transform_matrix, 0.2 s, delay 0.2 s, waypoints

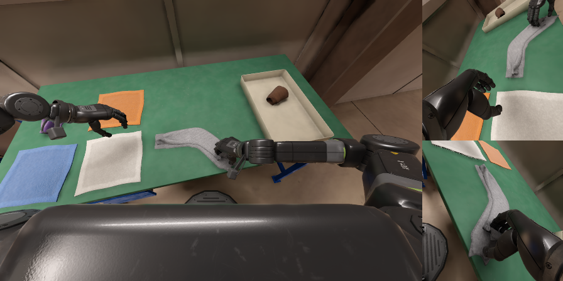R 293 -57 841, -1 1 -100, 70 71 0, 51, tips 15 14 124, 21 79 125, 4 80 125, -13 80 121, -28 82 109. L 362 366 952, 0 -1 -100, -69 72 0, 46, tips 15 -16 124, 21 -77 125, 4 -77 125, -13 -78 122, -28 -80 109. Base. Head 0 60. Camera 64 2 1407, 48 0 -88, 0 -100 0
right matrix: -0.712 0.702 -0.008 0.293 0.702 0.712 0.005 -0.057 0.009 -0.002 -1.000 0.841; gripper: 0.051; thumb: 0.015 0.014 0.124; index: 0.021 0.079 0.125; middle: 0.004 0.080 0.125; ring: -0.013 0.080 0.121; little: -0.028 0.082 0.109
left matrix: -0.723 -0.690 0.001 0.362 -0.690 0.723 -0.005 0.366 0.003 -0.005 -1.000 0.952; gripper: 0.046; thumb: 0.015 -0.016 0.124; index: 0.021 -0.077 0.125; middle: 0.004 -0.077 0.125; ring: -0.013 -0.078 0.122; little: -0.028 -0.080 0.109
base: 0.000 0.000 0.000
head: 0.000 1.051

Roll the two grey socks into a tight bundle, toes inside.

right matrix: -0.710 0.704 0.002 0.296 0.704 0.710 -0.003 -0.054 -0.003 -0.001 -1.000 0.835; gripper: 0.050; middle: 0.004 0.079 0.125
left matrix: -0.721 -0.693 0.001 0.362 -0.693 0.721 -0.005 0.366 0.003 -0.004 -1.000 0.953; thumb: 0.015 -0.017 0.124; middle: 0.004 -0.077 0.124; little: -0.027 -0.080 0.109
head: 0.003 1.048
